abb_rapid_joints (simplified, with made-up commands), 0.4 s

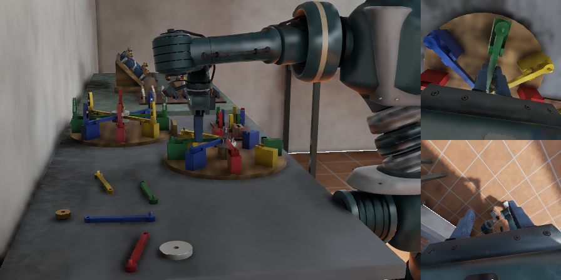R joints 96 46 -91 93 -86 93 -106, 499 -235 178, 1 0 -100, -46 -89 0, 69. L joints 101 105 -112 124 -99 82 -69, 277 451 72, 0 0 -100, 100 1 0, 14. Torso joints 368. Base. Camera -1161 606 427, 96 -13 -24, -13 -99 0
T_ROB_R: MoveAbsJ [96.1,46.3,-90.8,93.0,-86.2,93.1,-105.5], v10, fine, tool0;
T_ROB_R: g_MoveTo 69.1;
T_ROB_L: MoveAbsJ [101.2,104.9,-112.1,123.7,-98.8,82.0,-69.3], v10, fine, tool0;
T_ROB_L: g_MoveTo 14.3;
Set_torso [367.8];
Set_base [0.0,0.0,0.0];

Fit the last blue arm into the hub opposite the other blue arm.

T_ROB_L: MoveAbsJ [101.7,105.3,-110.4,124.2,-97.8,83.9,-69.4], v20, fine, tool0;
T_ROB_L: g_MoveTo 25.9;
Set_base [0.1,0.1,0.0];
